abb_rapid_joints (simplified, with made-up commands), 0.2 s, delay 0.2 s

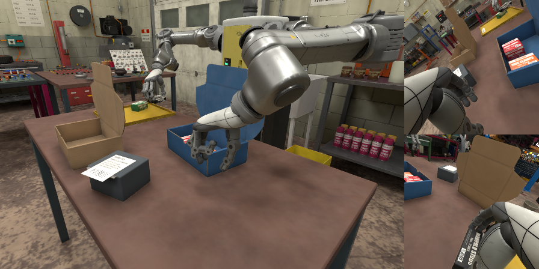R joints 54 83 -84 144 28 -34 75, 454 -167 115, -10 28 -95, 85 52 7, 75, tips 11 5 134, 25 96 135, 7 96 135, -11 96 131. L joints 25 88 -27 88 127 -64 -64, 547 548 132, 4 -8 -100, -50 86 -8, 40, tips 14 -23 134, 26 -78 135, 6 -79 135, -11 -43 71. Torso joints 701. Base. Camera 781 943 383, -43 -82 -38, -89 46 1
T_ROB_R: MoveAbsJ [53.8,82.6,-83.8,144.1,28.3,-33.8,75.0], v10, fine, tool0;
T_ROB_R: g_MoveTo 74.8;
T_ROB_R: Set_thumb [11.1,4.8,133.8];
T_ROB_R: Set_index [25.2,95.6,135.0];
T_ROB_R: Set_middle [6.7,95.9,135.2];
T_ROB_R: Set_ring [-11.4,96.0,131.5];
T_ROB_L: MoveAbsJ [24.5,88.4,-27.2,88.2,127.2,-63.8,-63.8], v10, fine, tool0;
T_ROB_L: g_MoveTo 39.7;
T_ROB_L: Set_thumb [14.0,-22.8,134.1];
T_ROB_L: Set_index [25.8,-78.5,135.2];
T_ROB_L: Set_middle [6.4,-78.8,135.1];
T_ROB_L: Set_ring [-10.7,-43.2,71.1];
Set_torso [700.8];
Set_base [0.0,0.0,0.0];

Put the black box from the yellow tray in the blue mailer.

T_ROB_R: MoveAbsJ [68.1,64.2,-89.7,140.6,41.2,-35.2,62.7], v400, fine, tool0;
T_ROB_R: g_MoveTo 60.1;
T_ROB_R: Set_thumb [12.0,22.0,133.4];
T_ROB_R: Set_index [24.2,85.6,136.0];
T_ROB_R: Set_middle [6.6,91.5,135.0];
T_ROB_R: Set_ring [-11.5,93.8,131.5];
T_ROB_L: MoveAbsJ [24.4,88.5,-27.1,88.2,127.3,-63.7,-64.0], v10, fine, tool0;
T_ROB_L: g_MoveTo 39.3;
T_ROB_L: Set_thumb [13.9,-22.0,133.9];
T_ROB_L: Set_index [26.0,-77.7,135.0];
T_ROB_L: Set_ring [-10.7,-43.2,71.2];
Set_torso [701.7];
